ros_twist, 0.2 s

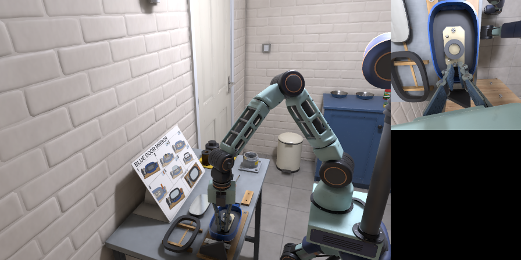R 388 241 869, 0 0 -100, -96 -26 0, 13. Base. Camera 107 967 1601, 42 -82 -40, -90 -43 -6

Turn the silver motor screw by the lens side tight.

twist: {linear: {x: -0.016, y: -0.010, z: 0.000}, angular: {x: -0.01, y: 0.00, z: 2.03}}
gripper: {position: 0.013}
cmd_vel: {linear: {x: 0.000, y: 0.000}, angular: {z: 0.00}}
